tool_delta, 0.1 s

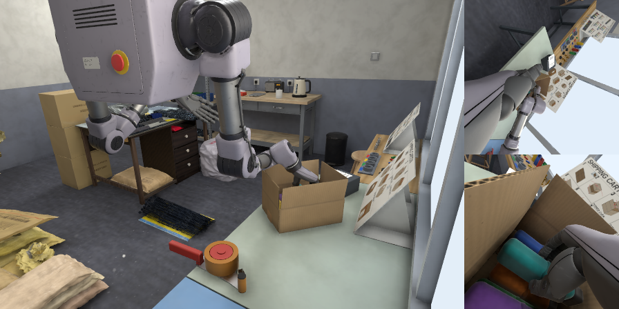R 273 556 1004, -1 100 -5, 98 2 21, 28, tips 15 24 124, 22 67 126, 5 67 125, -13 67 121, -32 67 109. L -98 177 1151, 83 -27 -49, -43 -87 -26, 29, tips 55 -104 74, 30 -143 97, 5 -153 102, -20 -147 95, -44 -122 85. Base. Camera 646, -1 35 94, 100 3 0

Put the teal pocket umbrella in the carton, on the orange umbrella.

R501501522500500500485t501513496i500493499m500497500r500498500l497499500 L500500500500500500499t500499500i500500500m500500500r500499500l500500500 B500500500
